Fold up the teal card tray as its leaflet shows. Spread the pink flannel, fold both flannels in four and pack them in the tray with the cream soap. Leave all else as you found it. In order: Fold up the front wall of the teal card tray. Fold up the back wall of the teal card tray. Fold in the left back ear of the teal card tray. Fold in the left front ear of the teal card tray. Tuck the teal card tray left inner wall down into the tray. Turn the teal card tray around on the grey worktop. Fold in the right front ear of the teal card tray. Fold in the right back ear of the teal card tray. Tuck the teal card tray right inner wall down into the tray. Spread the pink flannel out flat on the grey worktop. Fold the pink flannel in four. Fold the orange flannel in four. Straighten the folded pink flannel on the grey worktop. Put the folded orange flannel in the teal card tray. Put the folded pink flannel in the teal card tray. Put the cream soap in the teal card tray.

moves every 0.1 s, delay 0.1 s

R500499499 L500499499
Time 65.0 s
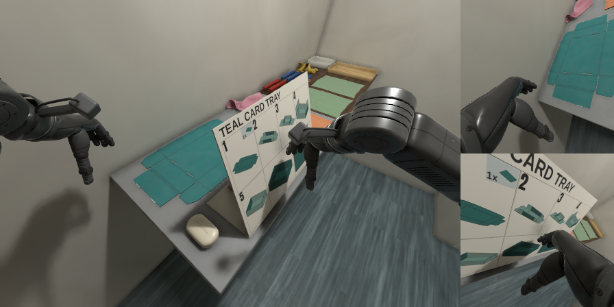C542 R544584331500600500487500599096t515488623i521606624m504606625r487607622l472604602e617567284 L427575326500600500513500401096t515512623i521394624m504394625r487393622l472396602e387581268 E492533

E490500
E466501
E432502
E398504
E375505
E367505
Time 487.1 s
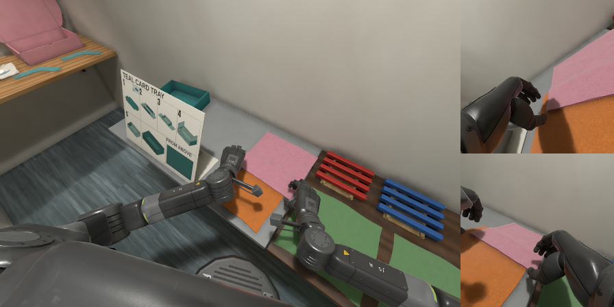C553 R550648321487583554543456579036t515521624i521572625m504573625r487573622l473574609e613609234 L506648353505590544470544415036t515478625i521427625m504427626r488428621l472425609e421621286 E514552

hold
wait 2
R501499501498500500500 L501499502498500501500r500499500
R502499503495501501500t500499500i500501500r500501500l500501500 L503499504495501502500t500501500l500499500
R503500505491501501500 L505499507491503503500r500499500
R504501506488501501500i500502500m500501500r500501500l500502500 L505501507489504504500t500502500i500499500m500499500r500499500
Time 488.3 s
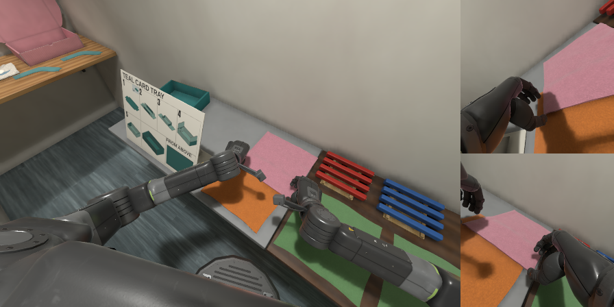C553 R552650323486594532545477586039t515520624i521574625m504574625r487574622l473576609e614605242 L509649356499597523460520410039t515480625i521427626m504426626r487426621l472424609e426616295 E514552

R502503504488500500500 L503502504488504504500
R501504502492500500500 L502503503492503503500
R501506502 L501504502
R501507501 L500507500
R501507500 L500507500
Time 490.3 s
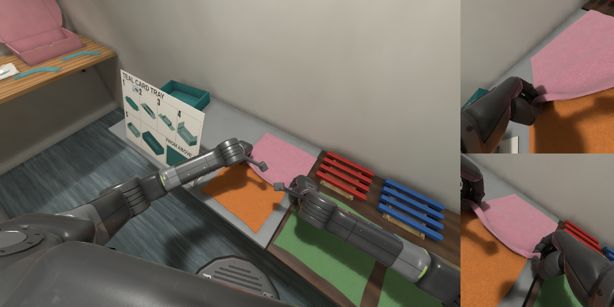C553 R555658326486598517546491589000t517547618i521562624m504562623r487563622l473565609e612605246 L512657359494600507455504411000t517453618i521438623m504438623r487435622l473433609e432614300 E514552

R501499502t502514494m500494499r500497500l500497500 L500499502t501486494m500506499r500504500l500504500
R501499502t502516492i499484494m500493498r500497500l500497500 L500499502i499515495r500503500l500503500
R501499502t502518492i499483494m501493498r500497500l500497500 L500500502t502484492i499516494m500507498r500503500l500503500
R501500502t502518491i499482493m501492497r500497500l500497500 L501500502t502484492i499517494r500503500l500503500
R501500502 L501499503
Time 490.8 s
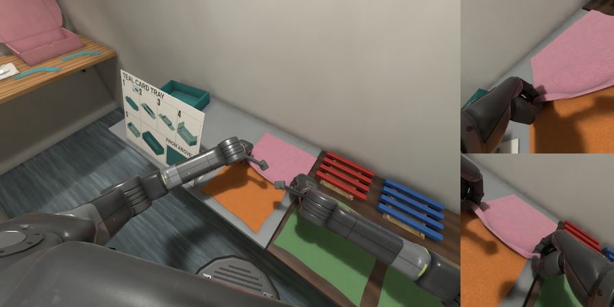C553 R555657327486598517546491589000t517547619i521561625m504559624r487558622l473560609e612605247 L512657360494600507455504411000t517452619i521438624m504440624r487441622l473439609e433614301 E514552

R501499502t502519490i498481493m500492497r500498500l500498500 L501499503t502483492i500518494m501507498
R501499502m500492497 Lr500501500l500501500
L500500501t502482491i500519493m501508497r500501500l500501500
Ri500480493m500491497r500499500l500499500 Li499520493r500502500l500502500
Rt502520490r500499500 Lt502481490
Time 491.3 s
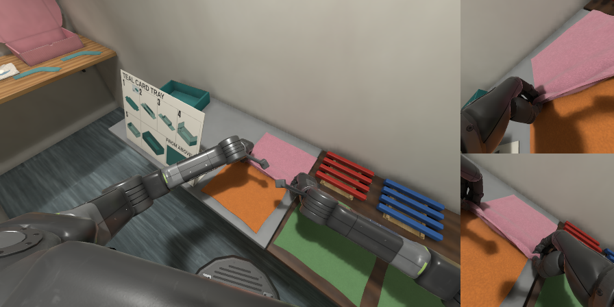C553 R556658328486598517546491589000t517547620i520561625m504559624r487555622l473557609e612605247 L513657361494600507455504411000t517452619i521438625m504441625r487443622l473441609e433614301 E514552

Ri499480492l500499500 L500499500m501508497
Rt502521489i497480492m501491496r500498500l500498500 Lm501508497r500501500l500501500
Rt502522489m501490496 Li500520492m501509496
Lt502480489r500501500
hold
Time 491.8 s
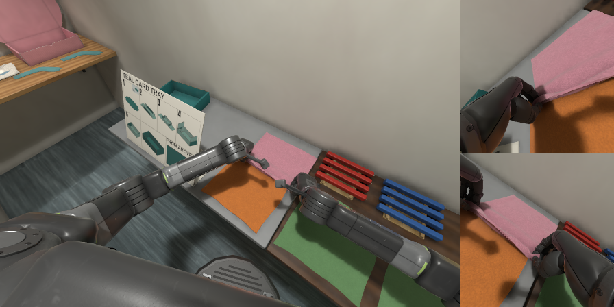C553 R556657328486598517546491589000t516547620i519561626m504558625r487553622l473555609e612605247 L513657362494600507455504411000t517453620i520439626m504441625r487445622l473444609e434614301 E514552

Ri501478491r500499500 Lm500509496
R499500500t503522488l500499500
hold
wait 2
R499498500499499500500 L500496500500499500500i500521492
R500495500499497500500e505494503 L500492501e500497505
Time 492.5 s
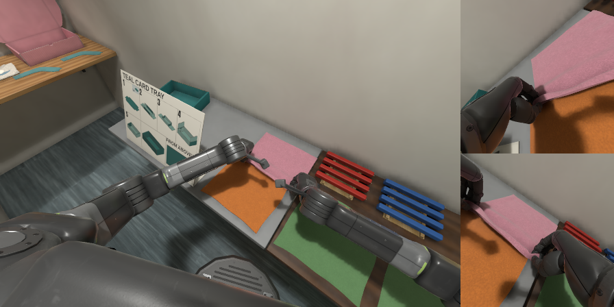C553 R556657328486598517546491589000t518547620i522561626m505558625r487552622l473554609e612605247 L513657362494600507455504411000t517453620i520439626m503442625r487446622l473444609e434614301 E514552

R500492501499495500500e508490504 L501486502500498499500l500501500e501496506
R501489502499493500500m500490495e509489503 L502483503501497499500t502479489r500501500e502496506
R501487502498492500500 L504481504501497499500
R503486503498492500500 L504481505501498500500
R503485504499493500500 L505482506501498499500t502479489
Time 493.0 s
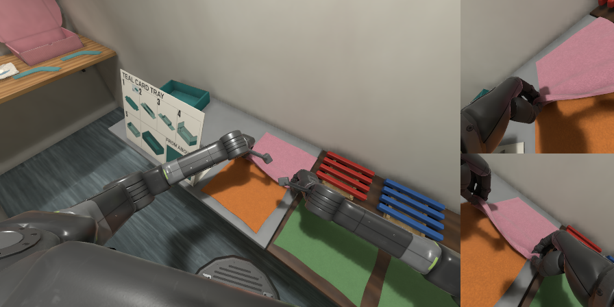C553 R556654329485598513538493592000t518547620i522561626m504558625r487552622l473554609e615601248 L514651363494600508458505409000t517452620i521439626m504443624r487447622l473444609e435612303 E514552

R502485504499493500500 L506483506m501508497
R501489502 L504489505l500501500
Li498522491m501509496
Lt502478488r500501500
L499498499
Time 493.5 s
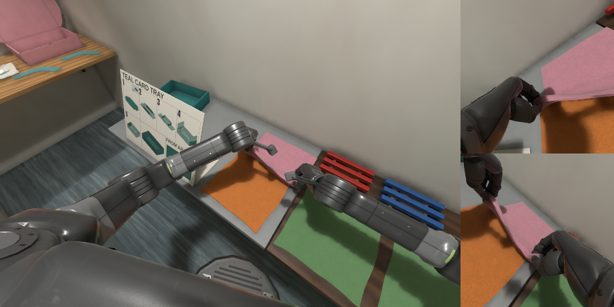C553 R557649330484598510529495595000t518547620i522561626m504557625r487552622l473554609e618597249 L516645366495599509460506409000t517452620i521438626m504443625r487447622l473445609e437610306 E514552

hold
hold
L499499499
L499499498
hold
hold
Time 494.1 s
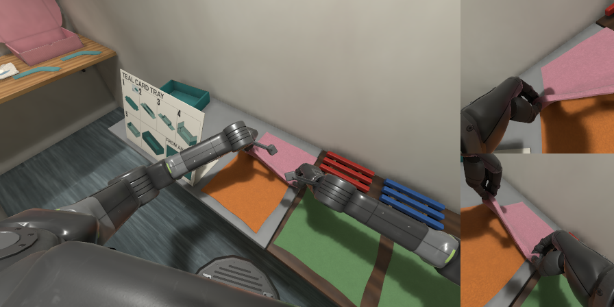C553 R557649330484598510530495595000t518547620i522561626m504557625r487552622l473554609e618597249 L516645365495599509460506409000t516452620i518438626m503443625r487448622l473445609e437610306 E514552

hold
R502493503500498499500 L500496501500499500500
R504486506500496498500 L502492503
R507482509500495497500 L504490505500498499500
R507483509500495497500 L505491506
R508485510500495497500 L506491506501498499500
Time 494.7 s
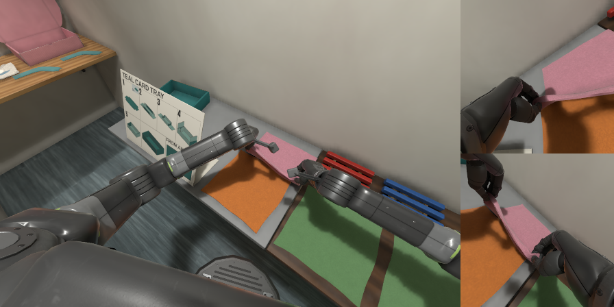C553 R559645332485598510525494597000t518547620i522561626m504557625r487552622l473554609e619594251 L517643366495600509461506408000t516452620i518438626m503443625r487448622l473445609e438610307 E514552

R508487511501495497500 L506491507
R509489511501494497500 L507492509501498499500
R509491512500494496500 L509492511
R511491513500493496500e504487507 L511493513500498498500
R510493514501493496500e503488507 L511493514
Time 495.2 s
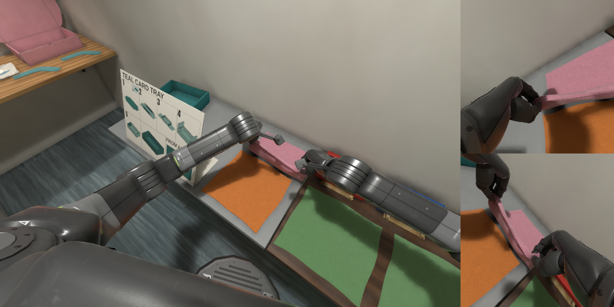C553 R563639338490599509516493598000t518547620i522561626m504557625r487552622l473554609e621590253 L521639371496599509463507407000t516452620i518438626m503443625r487448622l473445609e443608309 E514552

R512493515501493495500 L512494515501498499500
R511496515501494495500 L512495515502499499500
R511498514501495496500 L512498514502499499500
R510500513502497497500 L510500514502500498500
R510502514503498497500 L511502514503500499500
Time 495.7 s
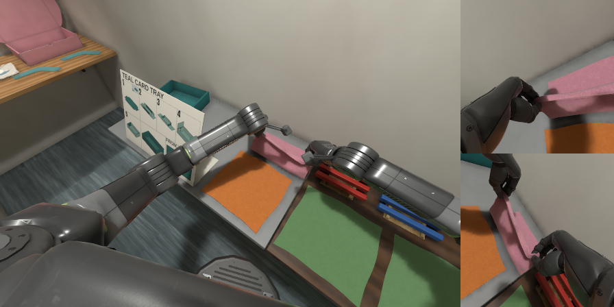C553 R569638345496600509505491600000t519547620i522561626m504557625r487552622l473554609e621585256 L527638378498599510466509407000t516452620i518438626m503443625r487448622l473445609e451604312 E514552

R510504514503499497500 L510504514503500499500
R510505513503498498500 L511506513503500499500
R510506512502499498500 L509507512
R509507511502499498500 L509507511502500499500
R508509511 L508508510
